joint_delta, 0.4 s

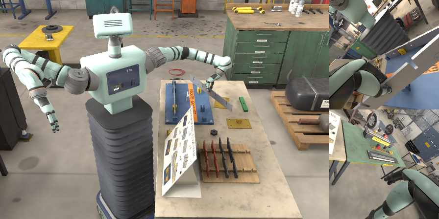R joints 73 147 -63 134 135 -62 26, 256 -427 436, 0 0 -100, 100 0 0, 81, tips 13 -10 103, 18 89 104, 3 90 105. L joints -39 69 33 72 162 -135 -78, 91 617 160, 0 -7 -100, 0 100 -7, 0, tips 10 -34 105, 16 -46 105, 1 -48 108. Torso joints 399. Base. Camera 1284 -602 1151, -67 48 -57, 58 82 0

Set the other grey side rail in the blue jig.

R501500497499499501498500t500500500i500500500m500500500 L439529483497519437375499t504471485i501518491m502509496 B500500500
